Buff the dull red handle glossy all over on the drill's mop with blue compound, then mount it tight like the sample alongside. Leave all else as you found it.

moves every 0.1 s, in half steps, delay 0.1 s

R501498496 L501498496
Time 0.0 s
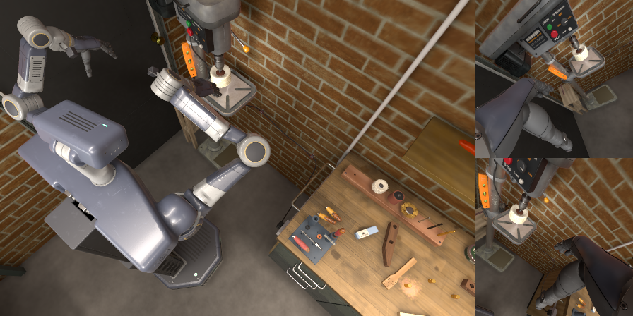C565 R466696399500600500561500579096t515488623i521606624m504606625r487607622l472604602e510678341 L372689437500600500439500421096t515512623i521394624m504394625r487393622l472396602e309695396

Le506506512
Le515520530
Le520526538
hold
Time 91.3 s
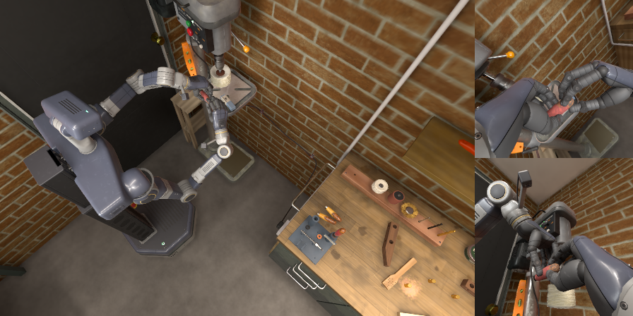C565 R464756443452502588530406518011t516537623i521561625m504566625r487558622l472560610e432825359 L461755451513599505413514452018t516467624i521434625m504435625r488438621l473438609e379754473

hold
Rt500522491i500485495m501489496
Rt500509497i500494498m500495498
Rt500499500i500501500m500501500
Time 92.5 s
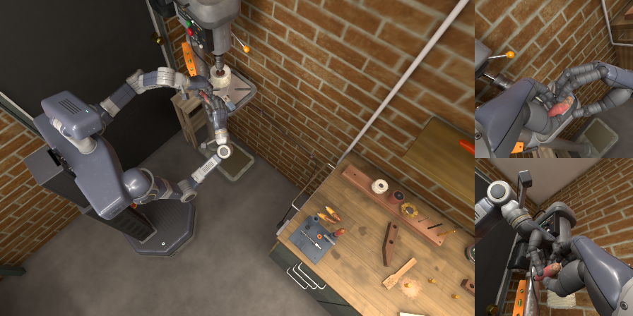C565 R464756443452501588530406518039t515522624i521574625m503577625r487574622l472576610e432825359 L461755451513599505414514452018t517467624i521434625m504435625r488439621l473438609e379754473

hold
hold
R498498499
R500498497
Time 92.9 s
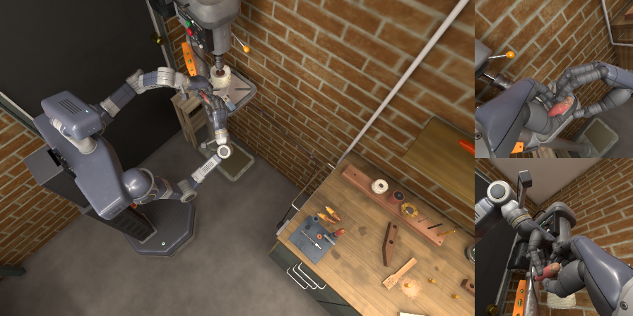C565 R464756443452501588530406518039t515520624i521575625m504575625r487575622l472577610e432825359 L461755451513599505414514452018t516467624i522434625m505435625r488439621l473438609e379754473

R504498488
R510498475
R516498463498500503500
R522498454495500511500
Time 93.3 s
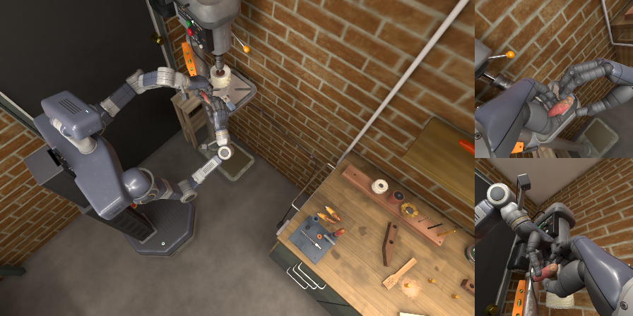C565 R466756441452501588530406518039t515520624i521575625m504575625r487575622l472577610e432825359 L461755451513599505414514452018t516467624i522434625m505435625r488439621l473438609e379754473

R521498456492500519500e501504474 L498498506501500496500
R519498459487500525500 L498496513502502490500t500469486m500510496
R515496464484500530500 L496492527504504481500
R514496466484502533500 L495490538507504473500e459530535
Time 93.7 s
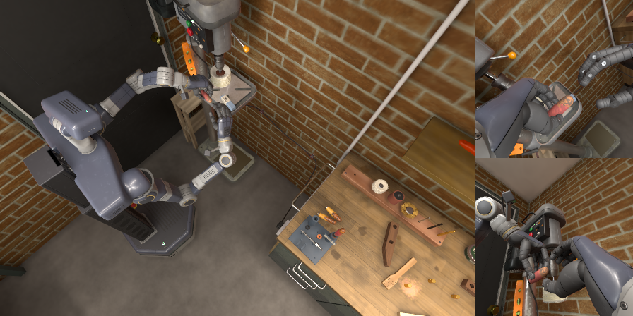C565 R471756432452501588541412524039t515520624i521575625m504575625r487575622l472577610e432826354 L461755453517598506414517452018t516467624i522434625m504435625r488439621l473438609e378755475

R514498466484502533500 L494488547509504467500e450536536
R514498466484500533500 L494488550507504466500e447544534
R517498465484500533500 L496488551508504464500
R517496465484500533500 L499486550508504464500
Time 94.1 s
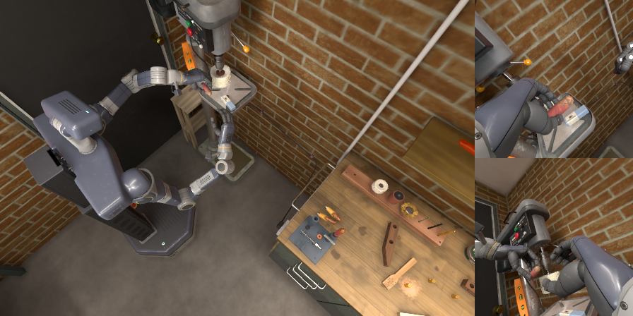C565 R475756425453500588562429533039t515520624i521575625m504575625r487575622l472577610e431828349 L461752463538592511419539457018t516467624i522434625m504435625r488439621l473438609e368762482

R515498464484500533500 L497490549508506464500
R514496466483502532500 L500490549508506464500
R513498468484502530500 L508496547508504471500
R512498472486500527500 L518504544505502479500
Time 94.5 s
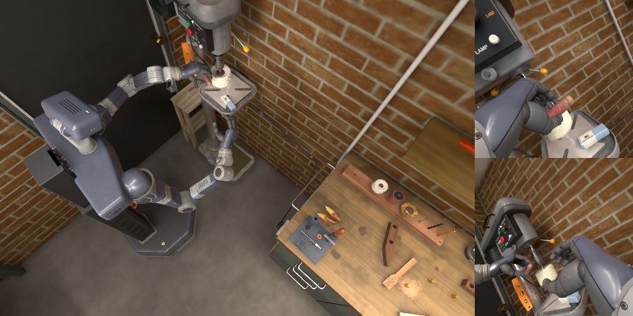C565 R479755417453500588577451541039t515520624i521575625m504575625r487575622l472577610e433827346 L462749474562577514431562463018t516467624i522434625m504435625r488439621l473438609e357775485

R509498480492500519500 L521508532502500487500
R505498489496500509500 L518508520
L510504507501500498500
hold
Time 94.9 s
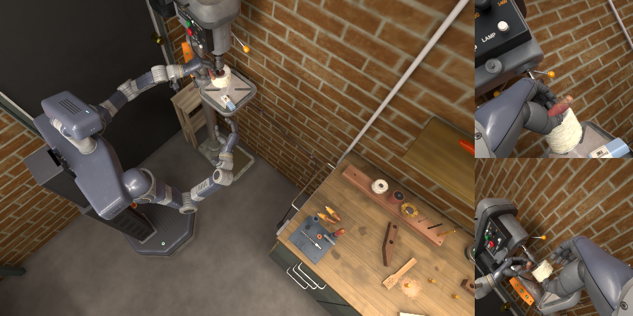C565 R481755413454500589583465543039t515520624i521575625m504575625r487575622l472577610e436826344 L467750482570570516437570465018t516467624i522434625m504435625r488439621l473438609e355782484

R497498498500500500500
hold
hold
hold
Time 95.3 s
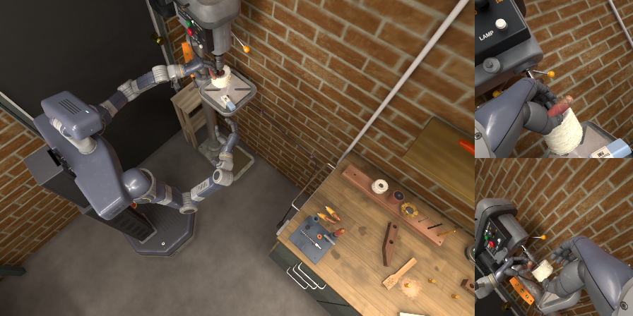C565 R481755413454500589583466544039t515520624i521575625m504575625r487575622l472577610e436826344 L467751482570570516438570465018t516467624i522434625m504435625r488439621l473438609e355782484

hold
hold
Lt500470486m500510495
hold
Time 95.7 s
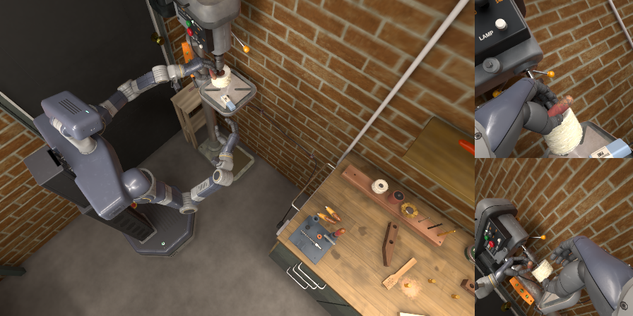C565 R481755413454500589583466544039t515520624i521575625m504575625r487575622l472577610e436826344 L467751482570570516438570465018t516467624i522434625m504435625r488439621l473438609e355782484

hold
hold
hold
hold
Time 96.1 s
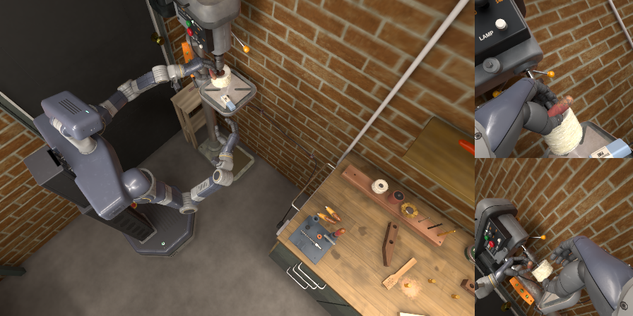C565 R481755413454500589583466544039t515520624i521575625m504575625r487575622l472577610e436826344 L467751482570570516438570465018t516467624i522434625m504435625r488439621l473438609e355782484

hold
hold
hold
hold
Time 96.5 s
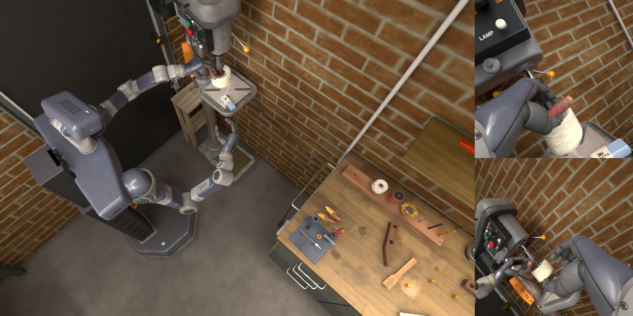C565 R481755413454500589583466544039t515520624i521575625m504575625r487575622l472577610e436826344 L467751482570570516438570465018t516467624i522434625m504435625r488439621l473438609e355782484

hold
hold
hold
hold
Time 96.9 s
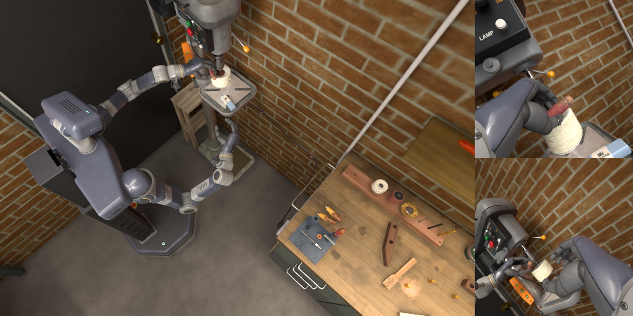C565 R481755413454500589583466544039t515520624i521575625m504575625r487575622l472577610e436826344 L467751482570570516438570465018t516467624i522434625m504435625r488439621l473438609e355782484

hold
hold
hold
hold
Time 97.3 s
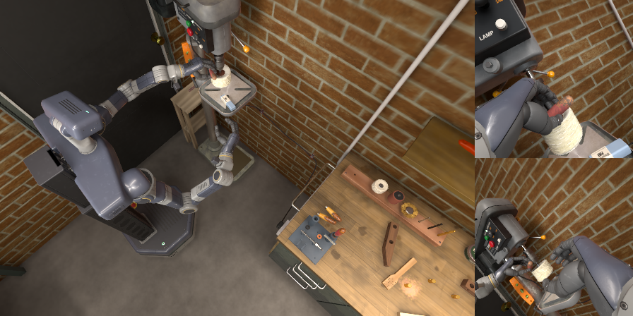C565 R481755413454500589583466544039t515520624i521575625m504575625r487575622l472577610e436826344 L467751482570570516438570465018t516467624i522434625m504435625r488439621l473438609e355782484

hold
hold
hold
Lt499470487m501510496
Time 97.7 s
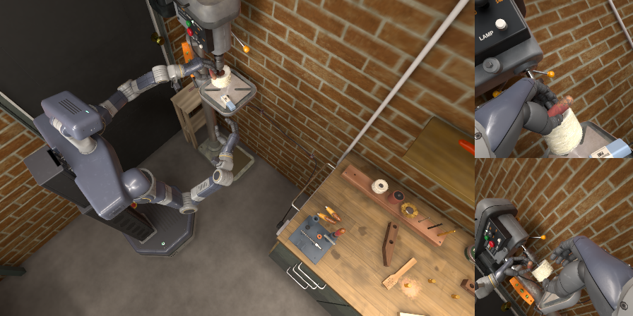C565 R481755413454500589583466544039t515520624i521575625m504575625r487575622l472577610e436826344 L467751482570570516438570465018t516467624i522434625m504435625r488439621l473438609e355782484

hold
hold
hold
hold
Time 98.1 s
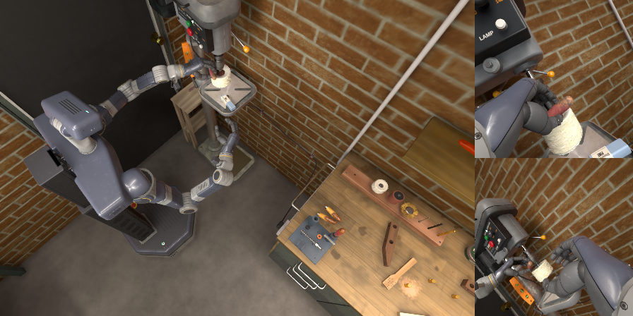C565 R481755413454500589583466544039t515520624i521575625m504575625r487575622l472577610e436826344 L467751482570570516438570465018t515468624i522434625m504435625r488438621l473438609e355782484

hold
hold
hold
hold
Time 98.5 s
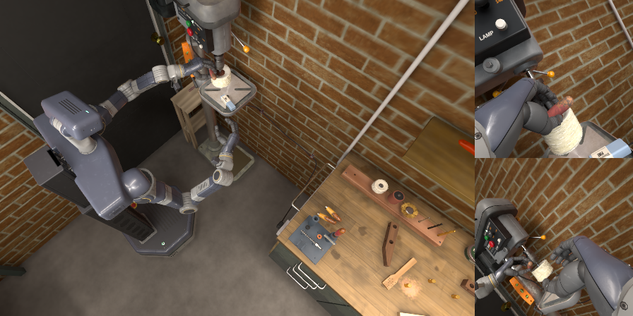C565 R481755413454500589583466544039t515520624i521575625m504575625r487575622l472577610e436826344 L467751482570570516438570465018t515468624i522435625m504435625r488438621l473438609e355782484

hold
hold
hold
hold
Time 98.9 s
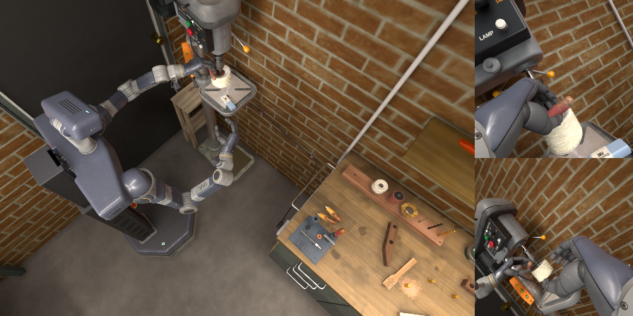C565 R481755413454500589583466544039t515520624i521575625m504575625r487575622l472577610e436826344 L467751482570570516438570465018t515468624i522435625m504435625r488438621l473438609e355782484

hold
hold
hold
hold
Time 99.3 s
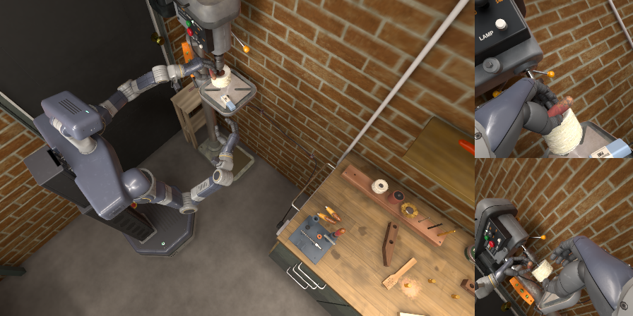C565 R481755413454500589583466544039t515520624i521575625m504575625r487575622l472577610e436826344 L467751482570570516438570465018t515468624i522435625m504435625r488438621l473438609e355782484

hold
hold
Lt501470487m500510496
hold
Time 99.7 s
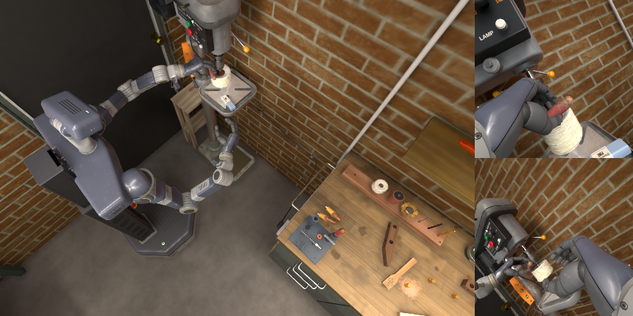C565 R481755413454500589583466544039t515520624i521575625m504575625r487575622l472577610e436826344 L467751482570570516438570465018t515468624i522435625m504435625r488438621l473438609e355782484

hold
hold
hold
hold
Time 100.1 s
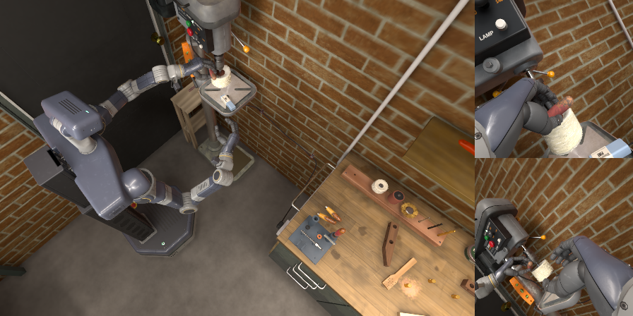C565 R481755413454500589583466544039t515520624i521575625m504575625r487575622l472577610e436826344 L467751482570570516438570465018t515468624i522435625m504435625r488438621l473438609e355782484

hold
hold
hold
hold
